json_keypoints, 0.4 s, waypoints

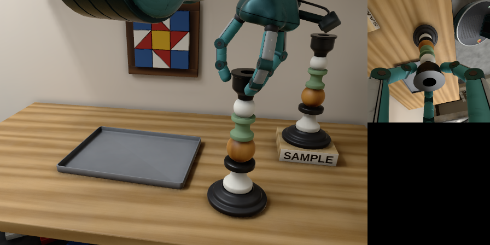R 666 -136 1094, -4 21 -98, -79 59 15, 52, tips 0 -34 152, 29 17 152, -30 17 153. Base. Camera 129 -210 1249, 87 30 -40, 33 -94 1
{"arm": {"points": [670.5, -160.8, 1211.7, 694.2, -157.4, 1088.8, 637.7, -114.9, 1099.9], "thumb": [0.0, -33.9, 151.6], "index": [29.4, 17.0, 152.0], "middle": [-29.8, 17.2, 152.8]}, "base": [0.0, 0.0, 0.000]}

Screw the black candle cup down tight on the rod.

{"arm": {"points": [675.9, -160.7, 1212.0, 699.6, -151.8, 1089.2, 633.8, -123.1, 1100.1], "thumb": [0.0, -35.0, 152.6], "index": [30.0, 17.0, 152.0], "middle": [-30.5, 17.0, 152.7]}}
